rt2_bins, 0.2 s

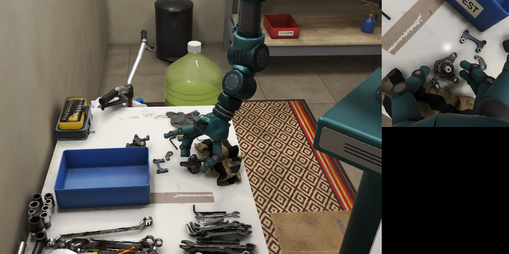R 504 152 36, 19 50 -84, 98 -9 16, 58, tips 0 -40 145, 35 103 129, 12 35 147, -12 36 147, -35 99 132. Camera -142 942 824, 54 -64 -55, -76 -65 2

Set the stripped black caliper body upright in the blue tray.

0 128 128 124 128 128 128 141 128 128 128 128 128 128 128 128 128 128 128 128 128 127 129
